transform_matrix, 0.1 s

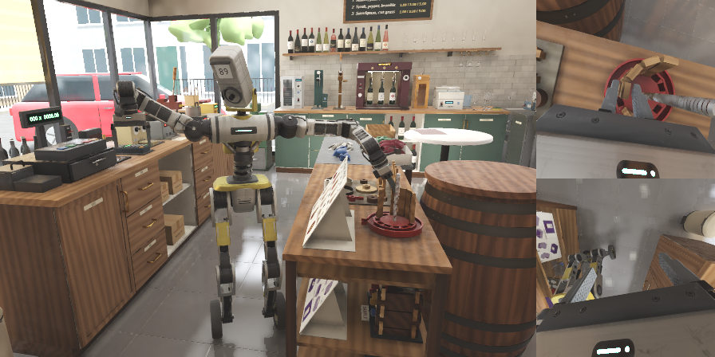R 303 -453 376, 0 0 -100, 0 -100 0, 110. L 421 592 154, 19 48 -85, 93 -37 0, 24. Base. Camera 1791 -193 645, -94 17 -28, 18 98 -2
right matrix: 1.000 0.001 0.000 0.303 0.001 -1.000 0.000 -0.453 0.000 0.000 -1.000 0.376; gripper: 0.110
left matrix: 0.319 0.927 0.195 0.421 0.791 -0.374 0.485 0.592 0.522 -0.001 -0.853 0.154; gripper: 0.024
base: 0.000 0.000 0.000

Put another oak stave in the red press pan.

right matrix: 1.000 0.000 0.000 0.303 0.000 -1.000 0.000 -0.453 0.000 0.000 -1.000 0.376
left matrix: 0.320 0.927 0.195 0.420 0.791 -0.374 0.484 0.592 0.522 -0.001 -0.853 0.154
